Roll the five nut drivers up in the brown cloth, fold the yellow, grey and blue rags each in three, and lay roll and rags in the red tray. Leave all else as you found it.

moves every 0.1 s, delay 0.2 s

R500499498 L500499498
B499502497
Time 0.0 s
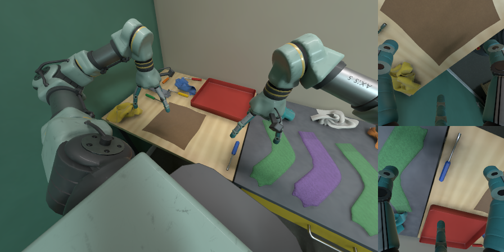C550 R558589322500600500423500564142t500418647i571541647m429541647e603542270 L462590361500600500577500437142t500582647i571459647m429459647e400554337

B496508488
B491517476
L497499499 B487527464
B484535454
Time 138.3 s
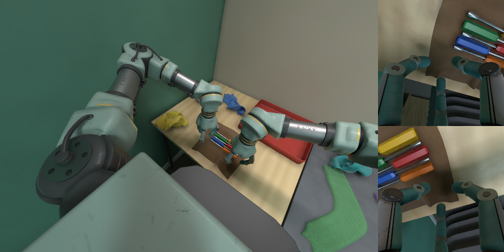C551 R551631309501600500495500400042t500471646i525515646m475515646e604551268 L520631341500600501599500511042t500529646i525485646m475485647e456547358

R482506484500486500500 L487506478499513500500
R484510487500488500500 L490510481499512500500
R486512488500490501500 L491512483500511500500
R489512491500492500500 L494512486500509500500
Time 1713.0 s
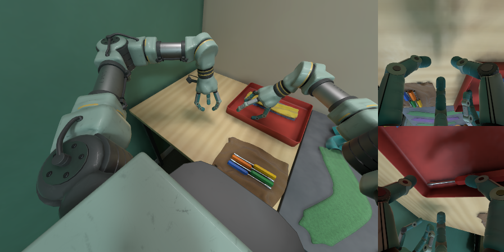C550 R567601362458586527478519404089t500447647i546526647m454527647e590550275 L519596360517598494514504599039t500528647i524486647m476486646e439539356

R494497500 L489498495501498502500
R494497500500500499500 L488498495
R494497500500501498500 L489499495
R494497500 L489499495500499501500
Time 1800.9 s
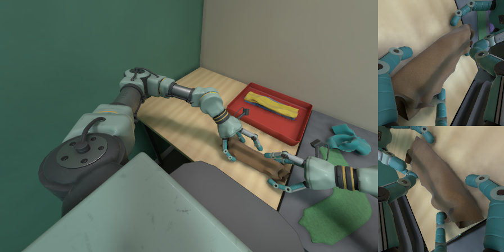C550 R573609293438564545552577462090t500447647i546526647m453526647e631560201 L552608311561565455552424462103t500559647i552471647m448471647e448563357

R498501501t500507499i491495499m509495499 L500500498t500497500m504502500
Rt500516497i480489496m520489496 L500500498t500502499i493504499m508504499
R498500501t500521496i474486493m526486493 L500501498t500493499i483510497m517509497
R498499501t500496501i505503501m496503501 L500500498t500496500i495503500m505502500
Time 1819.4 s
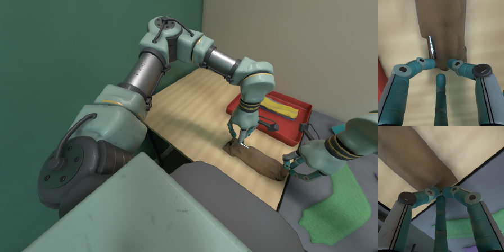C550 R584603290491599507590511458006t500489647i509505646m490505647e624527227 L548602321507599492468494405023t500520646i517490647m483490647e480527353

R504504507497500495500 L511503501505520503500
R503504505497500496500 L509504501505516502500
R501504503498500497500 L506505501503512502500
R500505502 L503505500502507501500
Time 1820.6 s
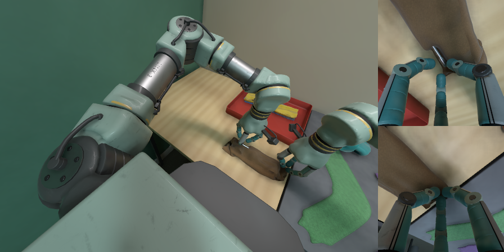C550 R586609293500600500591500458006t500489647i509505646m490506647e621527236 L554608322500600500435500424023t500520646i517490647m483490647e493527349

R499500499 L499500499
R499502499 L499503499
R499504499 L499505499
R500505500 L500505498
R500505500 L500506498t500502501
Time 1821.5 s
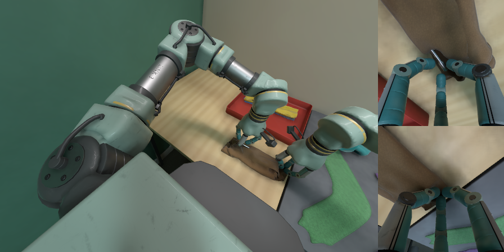C550 R587612293500600500591500458006t500489647i509505646m490506647e621529237 L554612322500600500436500424023t500519646i517490647m483490647e493529349

hold
hold
Rt500499500 Lt500502500
L499499499
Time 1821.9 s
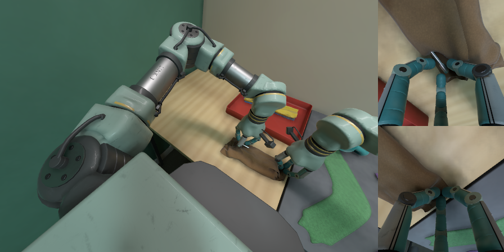C550 R587613293500600500591500458005t500489646i509505646m490506647e621530237 L554613322500600500436500424024t500520647i517490647m483490647e494530349

hold
hold
Rt500499501 Lt500500501
hold
hold
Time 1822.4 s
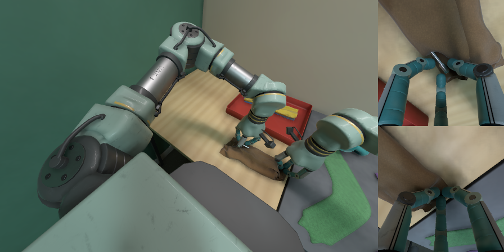C550 R587613293500600500591500458006t500489646i509505646m490506647e621530237 L554613322500600500436500424024t500521647i517490647m483490647e494530349

Lt500494500i496502500m504502500
Lt500493499
L499499499t500493499i495503500m504503500
Lt500494500i495503500m505503500
Lt500499500i495503500m500501500
Lt500500499i494503499m500500499
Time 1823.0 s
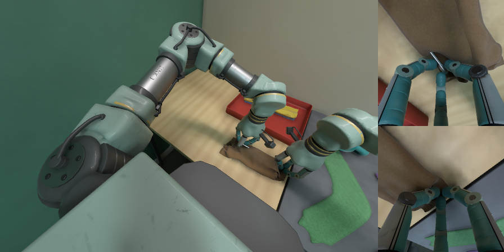C550 R587613293500600500591500458006t500489647i509505646m490506647e621530237 L554613322500600500436500424016t500515647i514492647m486492647e494530349

Li494504499
Li494504499
Li494504499
Li494505499
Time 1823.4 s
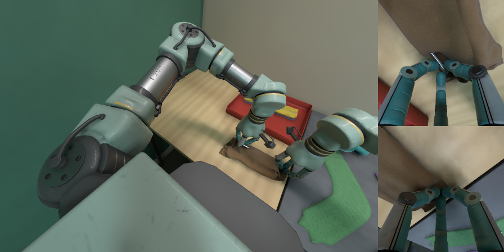C550 R587613293500600500591500458006t500489647i509505646m490506647e621530237 L554613322500600500436500424013t500515647i510493648m486492647e494530349

Lt500494497i492506495m506503497
Lt500484492i481512485m518511489
Lt500475486i472518474m528516480
Lt500474484i471519471m526515479
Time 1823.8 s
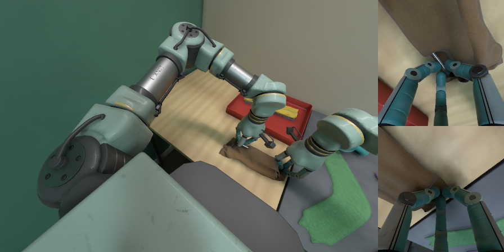C550 R587613293500600500591500458006t500489647i509505646m490506647e621530237 L554613322500600500436500424010t500516647i506495648m487492646e494530349

Li472519473
L499499499t500476485
hold
hold
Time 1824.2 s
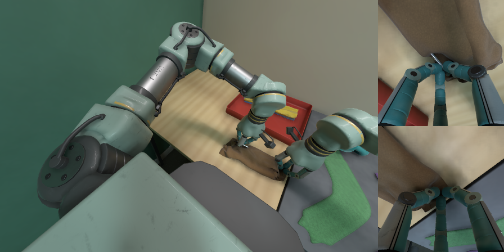C550 R587613293500600500591500458006t500489647i509505646m490506647e621530237 L554613322500600500435500424002t500512645i503495646m493494643e494530349

L499499499
Rt500499500
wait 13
Rt500500501
hold
L499498499
Rm500500501 L499497499
L499495500
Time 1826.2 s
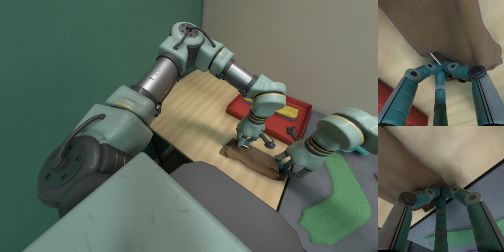C550 R587613294500600500591500458005t500489647i509505646m491505647e621530237 L554613321500600500435500424002t500512645i503495646m493494643e494530349

R499500499t500499500 L499495500
Rm499500500 L500494500
L500494500
L500494500
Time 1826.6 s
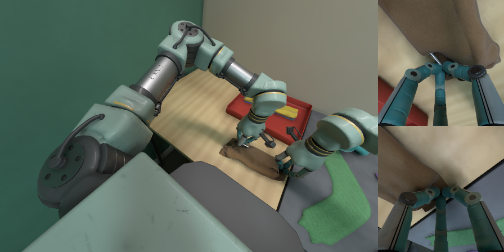C550 R587613293500600500591500458005t500489647i509505646m491505647e621530237 L554612322500600500435500424002t500511645i503495646m493494644e493529349

L499495500t500478486
L499496499
hold
hold
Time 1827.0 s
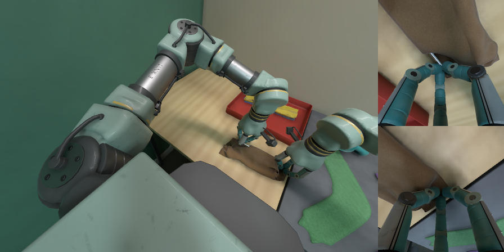C550 R587613293500600500591500458005t500489647i509505646m491505647e621530237 L554610322500600500435500424001t500511645i503496646m493494644e493528349

Rt500499500m499501501
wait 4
L499499500
Rm498501501
Rt500500499
L499499500
Rt500501500
Rt500500501
Rt500501500i498499499m502498499
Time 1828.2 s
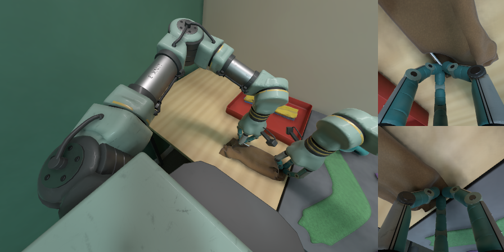C550 R587613293500600500591500458006t500489646i509505646m491506647e621530237 L554610322500600500435500424001t500511645i503495646m493494644e493528349

Rt500504498i493496497m507496497
Ri494496497
Rt500502499i497498498m504498498
Ri499500500m502499499
Rt500499500m501500500
Ri499500500m501500500
Rt500499500m500501500
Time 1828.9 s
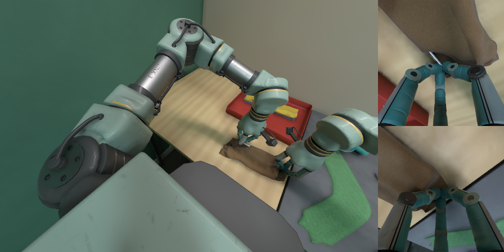C550 R587614293500600500591500458000t500491645i507503645m494503645e621530237 L554610322500600500435500424001t500511644i503495646m493494644e493528349

Ri500501500
hold
hold
Ri499500500m501499500
Rt500501500i498499499m502499499
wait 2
Ri499500500m501500500
hold
Rt500499500
Ri500501500m500501500
hold
R499501499
R499502499
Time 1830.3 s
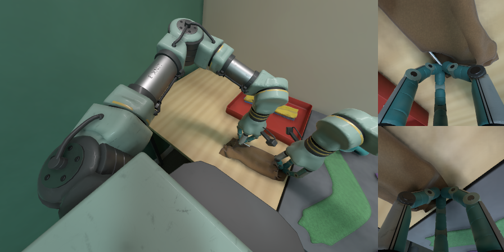C550 R587614293500600500591500458002t500489646i507504646m493504646e621530237 L554610322500600500435500424001t500511644i503495646m493494644e493528349

R499503499t500501500i499499499m501499499
R499504499t500502500i498499499m502499499
Ri497498499m503498499
hold
R500503499i498499500m501499500
Rt500499500i499500500
Ri500500501
Rt500499501m500501501
Ri501501501m499501501
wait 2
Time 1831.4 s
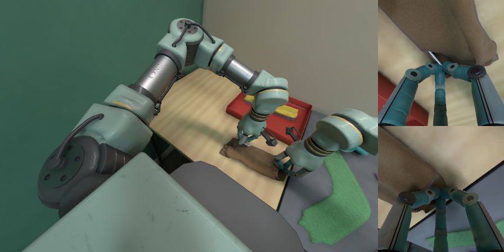C550 R587614294500600500591500458000t500490646i506503645m494503645e621530237 L554610322500600500435500424001t500511644i503495646m493494644e493528349

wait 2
L498499501
L497499502
L496499503
Rt500499501 L496499503
L495499503
L495499503
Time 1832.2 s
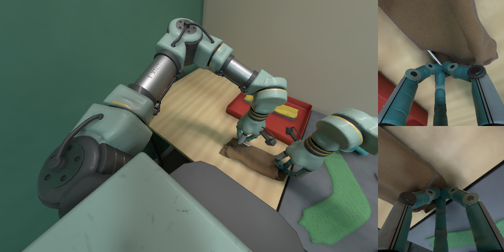C550 R587614294500600500591500458000t500491646i506503646m494503646e621530237 L553610323500600500435500424001t500511644i503495646m493494644e492528350

L495499503
L496499503
L496499503
L496499503
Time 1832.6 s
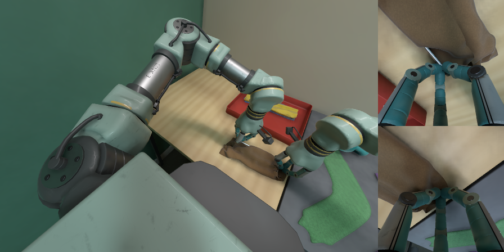C550 R587614294500600500591500458000t500491646i507504646m494503646e621530237 L552610324500600500435500424001t500511644i503495646m493494644e491528350

L496499503
L496499502
L497499501
hold
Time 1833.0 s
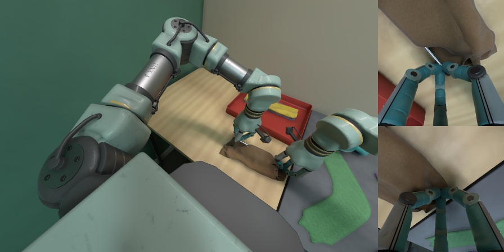C550 R587614294500600500591501458000t500491646i507504646m494503646e621530237 L550610325500600500435500424001t500511644i503495646m493494644e489528351

hold
hold
hold
hold
hold
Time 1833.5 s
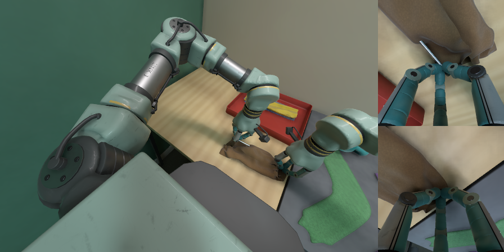C550 R587614294500600500591500458000t500491646i507504646m494503646e621530237 L550610325500600500435500424001t500510644i503495646m493494644e488528351

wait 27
L498499501
L497499502
L496499503
L496499502
L496499502
